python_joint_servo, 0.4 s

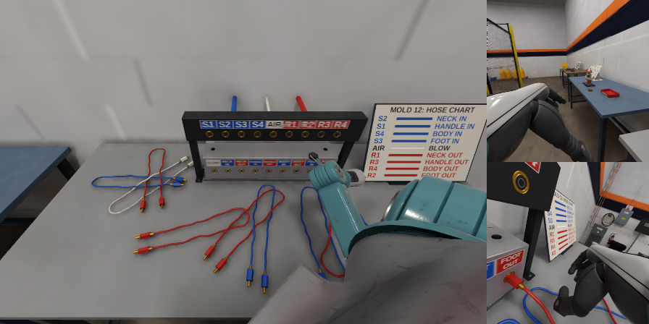R joints -9 12 38 114 -32 -90 93, 225 -626 921, 20 -39 -90, -58 -79 21, 17, tips 17 25 107, 17 69 108, 6 43 74. L joints -36 42 38 134 19 -48 86, 395 476 1064, 68 -21 -70, -52 -82 -25, 72, tips 15 12 123, 16 -106 124, 6 -44 74. Torso joints 387. Base. Head -42 42. Camera 107 -55 1450, 55 -50 -67, -67 -74 0
right.servo_j([-0.158, 0.212, 0.657, 1.997, -0.565, -1.569, 1.626])
right.gripper.move(0.017)
right.move_thumb(0.017, 0.025, 0.107)
right.move_index(0.017, 0.069, 0.108)
right.move_middle(0.006, 0.043, 0.074)
left.servo_j([-0.634, 0.739, 0.661, 2.340, 0.337, -0.838, 1.501])
left.gripper.move(0.072)
left.move_thumb(0.015, 0.012, 0.123)
left.move_index(0.016, -0.106, 0.124)
left.move_middle(0.006, -0.044, 0.074)
torso.move(0.387)
base.move(0.000, 0.000, 0.000)
head.move(-0.732, 0.735)

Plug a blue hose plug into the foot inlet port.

right.move_thumb(0.017, 0.024, 0.106)
right.move_index(0.017, 0.070, 0.108)
left.servo_j([-0.631, 0.740, 0.658, 2.339, 0.335, -0.839, 1.502])
base.move(-0.094, -0.062, 0.117)
